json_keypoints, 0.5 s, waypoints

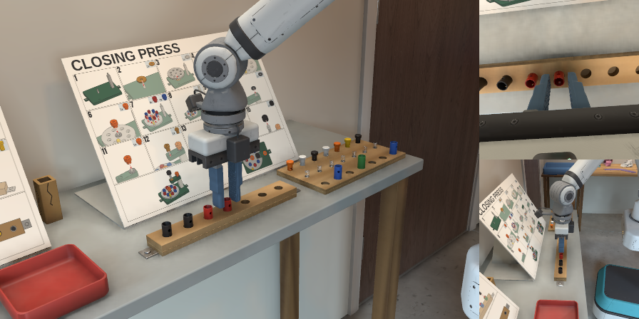R 436 444 37, 1 1 -100, 22 -97 0, 24. Camera -276 777 424, 83 -42 -38, -46 -89 -3
{"arm": {"points": [435.6, 443.9, 156.8, 431.4, 466.0, 36.9, 441.2, 423.0, 36.7]}}

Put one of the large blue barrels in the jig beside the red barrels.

{"arm": {"points": [441.2, 361.4, 188.7, 442.6, 384.1, 68.8, 442.0, 340.0, 68.6]}}
